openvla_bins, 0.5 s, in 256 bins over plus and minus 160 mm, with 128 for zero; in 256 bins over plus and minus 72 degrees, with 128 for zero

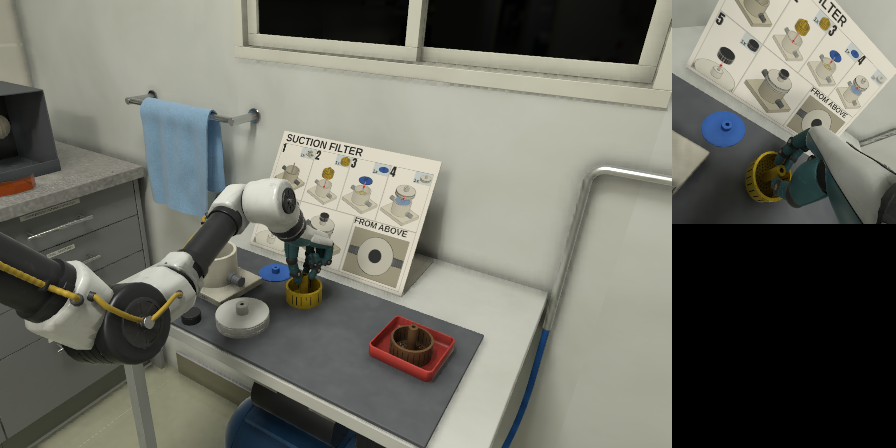R -65 102 961, -4 91 42, 61 -31 73, 16, tips 15 31 124, 24 62 126, 7 62 126, -10 40 66, -21 39 60. Base. Camera 568, 4 -91 -42

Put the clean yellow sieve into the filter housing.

128 128 128 128 128 128 0 128 134 127 128 124 127 128 124 127 128 128 127 128 128 128 128 128 128
